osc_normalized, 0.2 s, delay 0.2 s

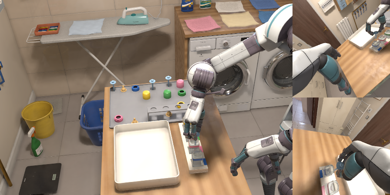R 619 -31 210, -4 3 -100, 85 52 -2, 32, tips 21 31 153, 34 83 155, 9 83 154. L 600 354 352, 0 1 -100, -87 50 0, 119, tips 21 14 152, 30 -130 154, 6 -130 154. Base. Camera 1194 942 1268, -27 -75 -60, -92 38 -6

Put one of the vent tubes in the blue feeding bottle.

[0.001, 0.009, -0.001, 0.000, 0.000, 0.000, 0.72, 0.000, 0.000, 0.000, 0.000, 0.000, 0.000, 0.000, 0.000, 0.000, 0.000, 0.000, 0.000, 0.000, 0.000, 0.000, -1.00, 0.000, 0.000, 0.000, 0.000, 0.000, 0.000, 0.000, 0.000, 0.000, 0.000, 0.000, 0.000]
